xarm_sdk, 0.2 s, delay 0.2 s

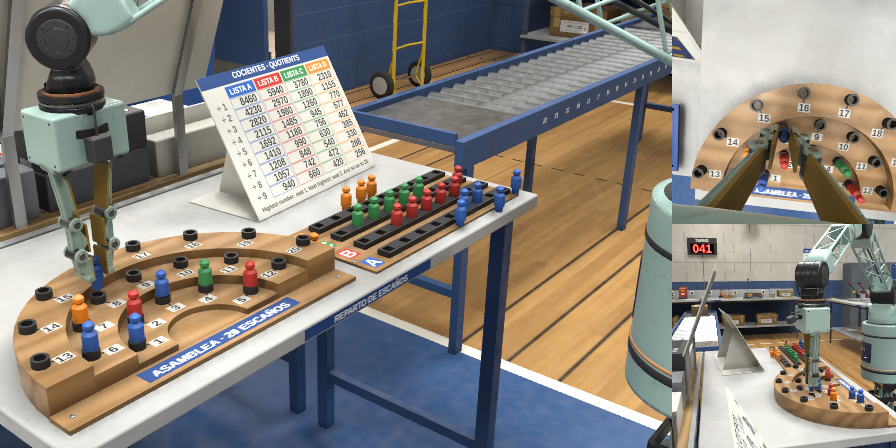R 713 724 941, -1 -1 -100, 0 -100 1, 20. Base. Camera -308 1374 1487, 59 -71 -39, -76 -64 0
arm.set_servo_cartesian([713.3, 724.4, 941.1, 179.3, 0.4, 0.0])
arm.set_gripper_position(98)
base.move(0.0, 0.0, 0.0)

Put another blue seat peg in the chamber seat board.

arm.set_servo_cartesian([713.4, 724.3, 937.8, 180.0, -0.1, 0.0])
arm.set_gripper_position(53)
base.move(0.0, 0.1, 0.0)
